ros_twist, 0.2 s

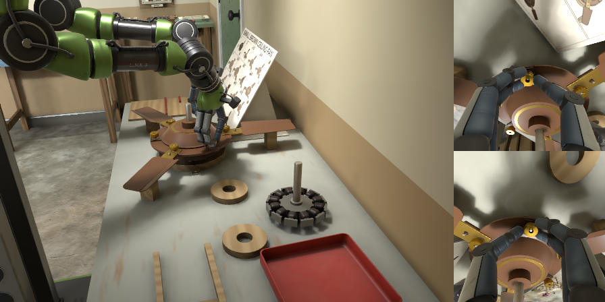R 477 -61 85, -4 -4 -100, -71 -70 6, 19, tips 0 -18 144, 12 17 145, -12 18 146. L 489 108 89, -3 5 -100, 60 -80 -6, 11, tips 0 14 144, 12 -13 146, -12 -15 146. Base. Camera 312 -995 526, 19 87 -45, 97 -23 -4

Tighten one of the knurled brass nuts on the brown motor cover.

right_twist: {linear: {x: 0.000, y: 0.000, z: 0.000}, angular: {x: 0.00, y: 0.00, z: 0.00}}
right_gripper: {position: 0.019}
right_thumb: {thumb_x: 0.000, thumb_y: 0.000, thumb_z: 0.000}
right_index: {index_x: 0.000, index_y: 0.000, index_z: 0.000}
right_middle: {middle_x: 0.000, middle_y: 0.000, middle_z: 0.000}
left_twist: {linear: {x: -0.008, y: -0.006, z: 0.000}, angular: {x: 0.01, y: 0.00, z: -2.16}}
left_gripper: {position: 0.000}
left_thumb: {thumb_x: 0.000, thumb_y: 0.000, thumb_z: 0.000}
left_index: {index_x: 0.000, index_y: 0.000, index_z: 0.000}
left_middle: {middle_x: 0.000, middle_y: 0.000, middle_z: 0.000}
cmd_vel: {linear: {x: 0.000, y: 0.000}, angular: {z: 0.00}}
